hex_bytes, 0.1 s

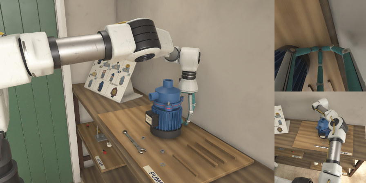R 217 434 882, -1 100 -1, 93 0 -37, 10, tips 0 -11 199, 10 6 200, -10 6 200. Camera 460, 0 31 95, 100 -1 0

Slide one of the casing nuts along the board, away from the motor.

83B7C17FF7F38037A3F2A800800800800800800800800800
